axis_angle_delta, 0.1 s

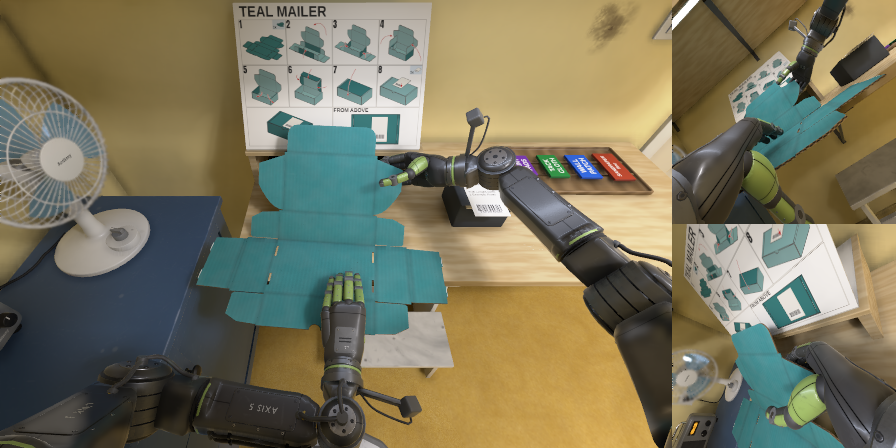R 606 -93 989, -27 95 -18, 92 19 -35, 61, tips 15 10 124, 21 86 125, 4 84 125, -13 85 122, -28 86 109. L 378 -34 841, 71 -4 -70, -70 4 -71, 96, tips 18 27 115, 21 -107 124, 4 -109 125, -13 -107 122, -28 -104 102. Base. Head 0 49. Camera 101 -1 1409, 66 0 -75, 0 -100 0

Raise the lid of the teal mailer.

right position: 0.0 0.0 0.0; gripper: 6.0; thumb: 0.0 0.0 0.0; index: 0.0 0.0 0.0; ring: 0.0 0.0 0.0; little: 0.0 0.0 0.0
left position: 1.2 -0.3 0.0; rotation: 0.03 0.03 1.00 2.0; thumb: -0.1 0.0 0.1; index: 0.0 0.0 0.0; middle: 0.0 0.0 0.0
base: 0.0 0.0 0.0
